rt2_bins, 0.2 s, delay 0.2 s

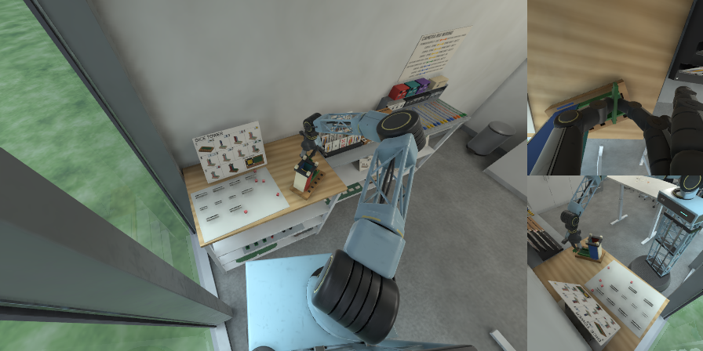R 850 -172 136, 5 -10 -99, 40 -91 11, 0, tips 0 -12 175, 30 106 171, 0 10 178, -30 95 176. Camera 14 195 1087, 60 -6 -80, -10 -100 0

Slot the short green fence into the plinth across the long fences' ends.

0 125 120 114 128 129 150 255 128 128 128 128 128 128 128 128 128 128 128 128
